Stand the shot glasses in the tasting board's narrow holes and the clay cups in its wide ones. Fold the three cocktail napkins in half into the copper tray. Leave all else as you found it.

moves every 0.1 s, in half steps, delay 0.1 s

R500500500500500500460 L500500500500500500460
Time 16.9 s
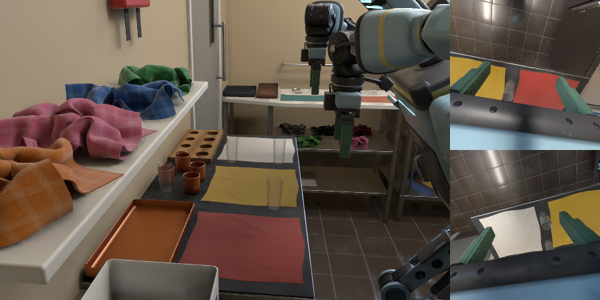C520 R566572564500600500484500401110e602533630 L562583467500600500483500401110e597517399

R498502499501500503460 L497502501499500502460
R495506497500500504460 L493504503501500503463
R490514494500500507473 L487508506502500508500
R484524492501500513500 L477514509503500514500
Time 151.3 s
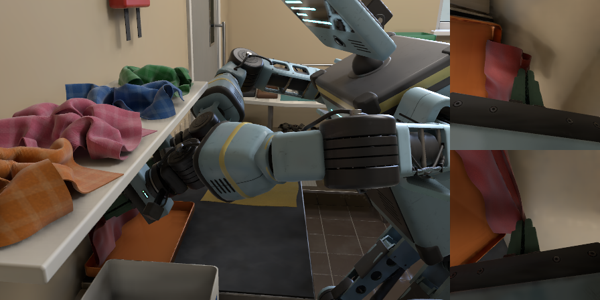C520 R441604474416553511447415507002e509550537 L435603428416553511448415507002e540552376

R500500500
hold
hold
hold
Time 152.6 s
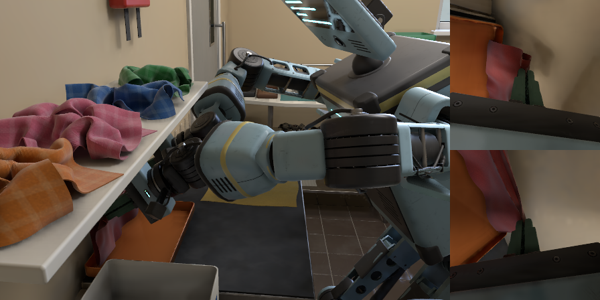C520 R442604473416553511447415507002e509550537 L436603428416553510447415507002e540552376

R527504498 L528502497
R528506497499500497500 L529504495499500497500
R528508497500500496500 L528508497499500494500
R528512497500500496500 L527512496499500494500
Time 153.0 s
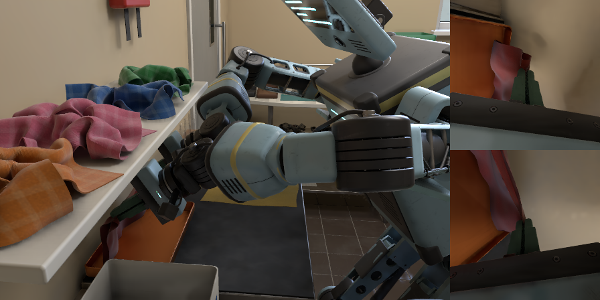C520 R448605473417554510446416507002e509549538 L442603428417554510446416507002e543551373

R527514496499500494500 L525516497499500494500
R525516497500500493500 L525516497500500493500
R524516499500500493500e501498498 L525516497500500493500
R523518498498500492500e501498498 L524518496500500493500
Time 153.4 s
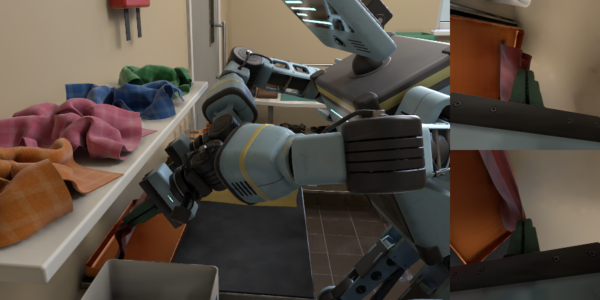C520 R454607472419558510442419507002e509550538 L448606427419558510442419507002e546551371

R522520495498500492500 L524520496498500492500
R521520497499500494500 L521520497498500492500
R521522497499500494500 L520522499500500493500
R520524499500500493500 L518522497500500493500e504510493
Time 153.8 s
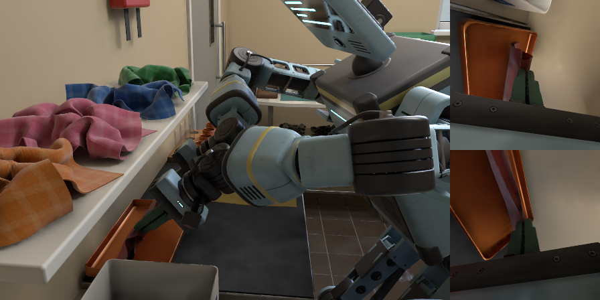C520 R459612471422562510438422508002e509550537 L453611426423563509437422508002e547551369

R518524497500500493500 L519524496500500493500
R518524497500500493500 L518524497499500494500
R518524497500500493500 L517524499499500494500
R516526498499500494500 L517526499500500493500
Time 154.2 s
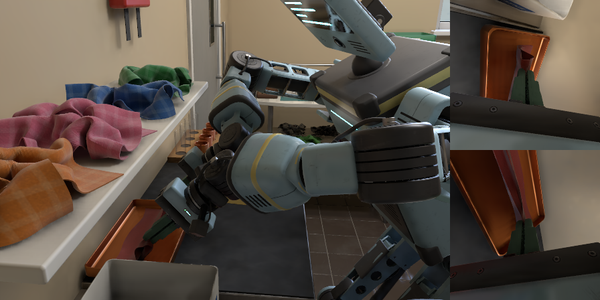C520 R463616471425566509435425508002e509552537 L457615426426566509434425508002e548553368

R516526498499500494500 L516526498500500493500
R513522499499500494500 L513522499
R510516499 L510516499499500497500
R506510499499500497500 L508512498499500497500
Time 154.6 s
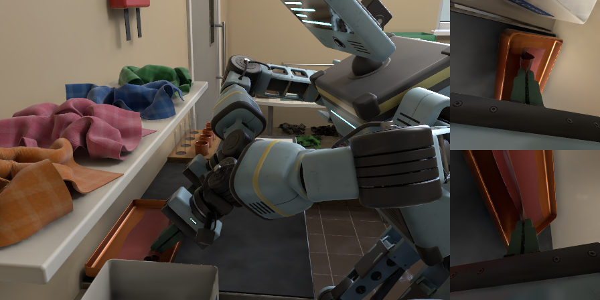C520 R467622470429570509431428509002e508555537 L461621425429570509431428509002e548554367

R503506499
hold
R500502500 L500502500
hold
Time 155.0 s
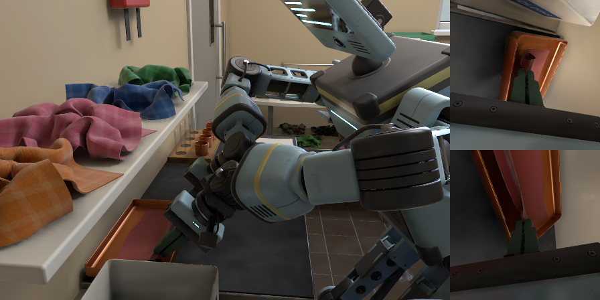C520 R468624470430571509430429509002e508556537 L462623425430571509430429509002e549554367

hold
R500500500500500500515 L500500500500500500515
hold
hold
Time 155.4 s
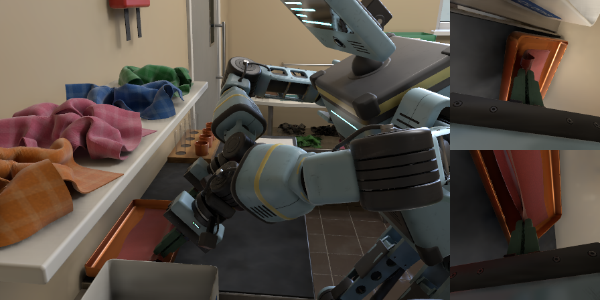C520 R467624470430571509430429509002e508556537 L462623425430571509430429509005e549555367

hold
hold
hold
hold
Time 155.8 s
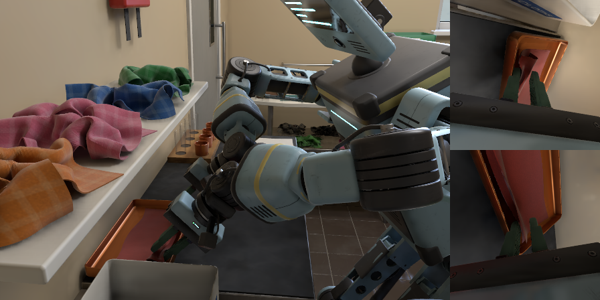C520 R468624470430571509430429509017e508556537 L462623425430571509430429509017e549555367

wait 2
R503496499 L503496499
R508492498 L506494499
R513486499 L513488499
R518482497 L517482499
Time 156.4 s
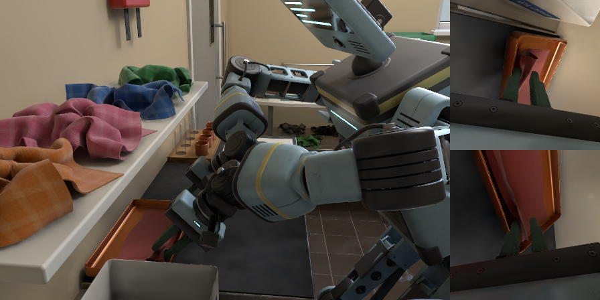C520 R469623470430571509430429509017e508556537 L463622425430571509430429509017e549554367

R524474496 L523472498
R529468495 L528468497
R534468496501502498500 L532468494499500497500
R535472497500502496507 L534472496499500494507e526490486
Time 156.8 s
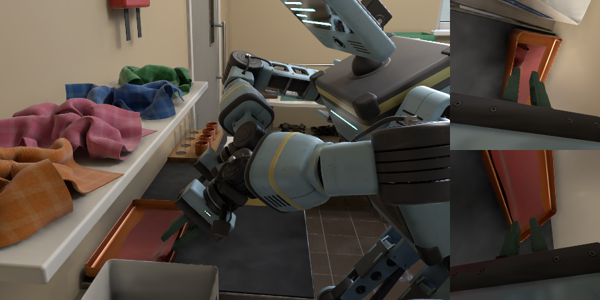C520 R473617469430571509430429509017e509552537 L467616425430571509430429509017e554551364

R537472495500500493500 L534472496498500492500
R535476497499500490508 L537474495499500490511
R531480496498500492500 L531478496500500493500
R524484496499500494506 L524484496499500494506
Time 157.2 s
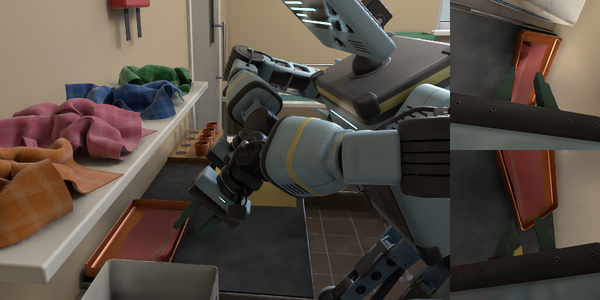C520 R482611468434575509426434510031e510548536 L476610423434575508426434509032e559548362

R516490498500500496500 L516490498499500494500
R510494499 L508494498
hold
hold
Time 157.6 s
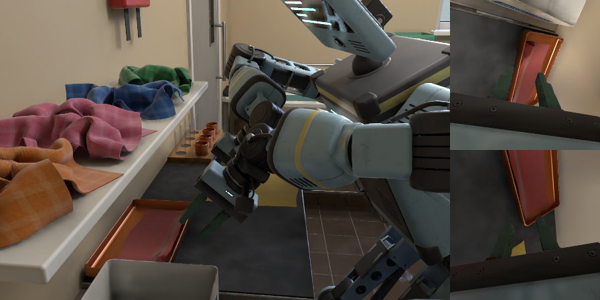C520 R485609468436576508424435510037e510547537 L479608423436577508424436510038e562547361

hold
R503500499499500497495 L504500500499500497495
R506502502497498493500 L511502502499500494500
R511506505498496489500 L518506505499496490500
R517508506498494484500 L525508506500494486500
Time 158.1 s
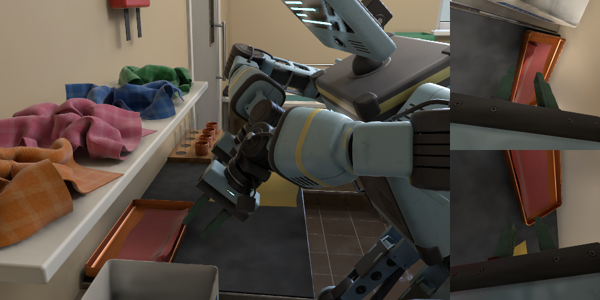C520 R486609468438579507422438510032e510547537 L481608423439579507422438510033e562546361

R523508508499494480500 L535510508499494480500
R531512511497492475500 L545512508497492475500
R533514512497490472500 L547512509497492472500
R531514511500492471500 L546512510497492472500e488488511
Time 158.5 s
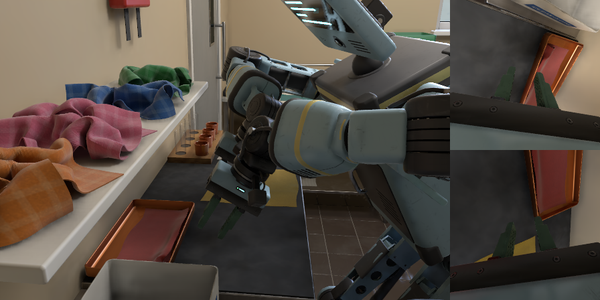C520 R491611470450586503414450507032e508549543 L488610424450586504414450506033e561543363

R531512511501492472500e494510520 L544512509498490473500e486496510
R531512511500490471500e495512523 L545514508500490471500e488490511
R532512509500490471500 L546514510501490472500e488490511
R533514512501492472500 L546514510501492472500e488496511
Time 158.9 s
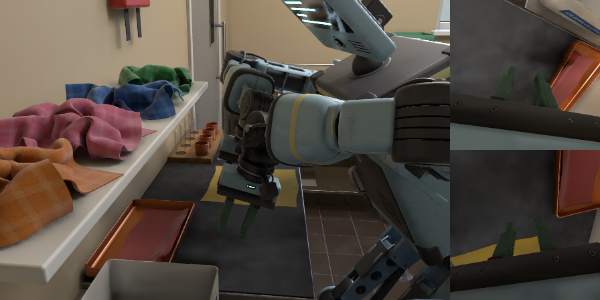C520 R498614472469595500405469500032e507552548 L498613426469595500405469501033e558540365

R531514511501492472500 L546514510501492472500e486500510
R531512511501492472500 L544512509501492472500
R526510507501492477500 L538510508501492477500
R520510506502494482500 L532508506500494481500
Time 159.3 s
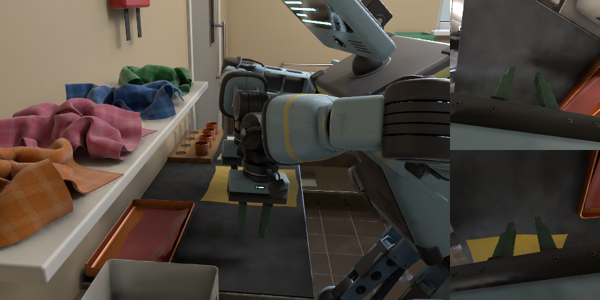C520 R506617475493600499401492493032e505557551 L509616429492600499401492493033e556540367

R514504504500496488500 L521506504501496487500
R509502501500498493500 L511504502
R504502500 L504502500499498497500
L502500501
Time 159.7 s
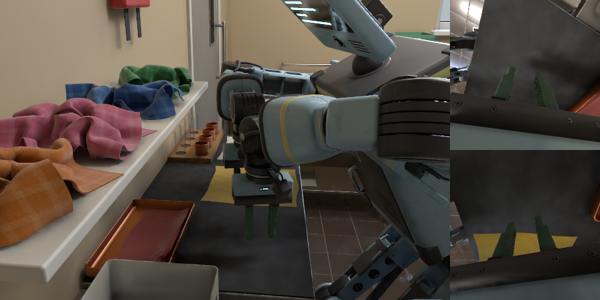C520 R509618475501600499400501490032e505559552 L513617430500600500400500491033e555540368

hold
hold
hold
B499497497
B498491492
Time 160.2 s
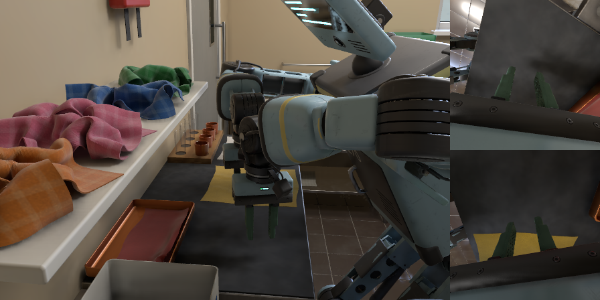C520 R509618476501600499400500491032e505559552 L514617430500600499400500490033e554540369

R501500503 B496485487
B494479483
B493474478
B492471475
